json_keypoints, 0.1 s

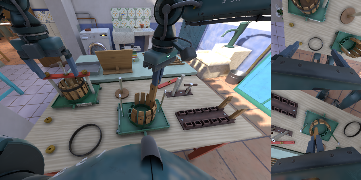R 397 -36 296, -1 -1 -100, -75 66 0, 6. L 369 337 320, -2 1 -100, 26 -96 -2, 110. Base. Head 7 43. Camera 112 10 510, 73 9 -68, 12 -99 0
{"right": {"points": [397.2, -35.5, 416.2, 406.2, -45.1, 296.3, 386.8, -27.9, 296.2]}, "left": {"points": [371.3, 335.7, 439.9, 386.3, 274.5, 318.9, 352.0, 399.9, 321.0]}, "base": [0.0, 0.0, 0.000], "head": [0.123, 0.750]}

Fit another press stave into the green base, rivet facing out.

{"right": {"points": [388.1, 15.3, 423.7, 394.0, 6.9, 303.7, 380.5, 21.7, 303.7]}, "left": {"points": [370.6, 336.3, 439.3, 385.6, 274.9, 318.4, 351.4, 400.3, 320.3]}, "base": [-0.1, -0.1, 0.000]}
